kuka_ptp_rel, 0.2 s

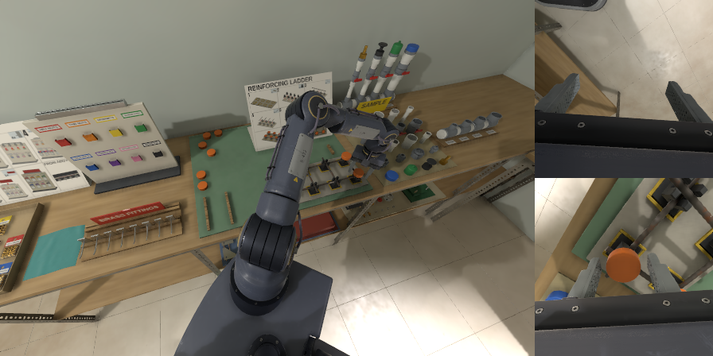R joints 84 49 -58 71 56 68 -47, -143 -691 71, -1 1 -100, 100 -9 -1, 58. L joints 14 -5 -4 113 -21 67 -11, 315 363 264, 0 0 -100, 0 100 0, 110. Torso joints 521. Base. Head -66 54. Camera 0 -68 744, 24 -53 -81, -91 -41 0

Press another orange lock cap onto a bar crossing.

R: PTP_REL {A1 -0.12, A2 -0.18, A3 -0.08, A4 0.12, A5 -0.11, A6 0.06, A7 0.02}
